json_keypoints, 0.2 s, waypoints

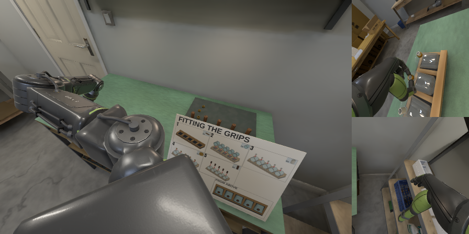R 504 -189 506, 0 0 -100, 100 0 0, 96, tips 15 -12 123, 21 106 124, 4 106 125, -13 107 122, -28 104 102. L -184 754 91, 0 3 -100, 100 -9 0, 6, tips 18 -32 106, 18 -61 107, 6 -45 62, -11 -43 56, -22 -42 51. Base. Head 66 46. Camera 52 76 615, 28 63 -72, 91 -41 0
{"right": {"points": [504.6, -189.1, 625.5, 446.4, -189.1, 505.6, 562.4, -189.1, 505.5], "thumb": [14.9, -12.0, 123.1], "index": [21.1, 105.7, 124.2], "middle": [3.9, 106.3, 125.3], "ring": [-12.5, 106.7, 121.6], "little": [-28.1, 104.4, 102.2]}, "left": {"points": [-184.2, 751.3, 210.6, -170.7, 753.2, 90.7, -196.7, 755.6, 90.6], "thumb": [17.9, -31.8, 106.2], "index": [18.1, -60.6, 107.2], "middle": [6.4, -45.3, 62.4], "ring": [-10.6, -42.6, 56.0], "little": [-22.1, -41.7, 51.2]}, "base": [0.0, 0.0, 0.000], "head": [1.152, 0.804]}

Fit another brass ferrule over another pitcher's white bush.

{"right": {"points": [504.6, -188.9, 625.5, 446.4, -189.0, 505.6, 562.4, -189.0, 505.5]}, "left": {"points": [-183.3, 752.8, 205.2, -172.7, 755.0, 85.2, -192.7, 756.8, 85.2], "thumb": [17.6, -34.9, 104.4], "index": [18.9, -53.8, 104.1], "middle": [6.4, -45.3, 62.3], "ring": [-10.3, -42.5, 56.1], "little": [-21.5, -41.3, 51.5]}, "base": [0.1, 0.0, 0.000], "head": [1.150, 0.803]}
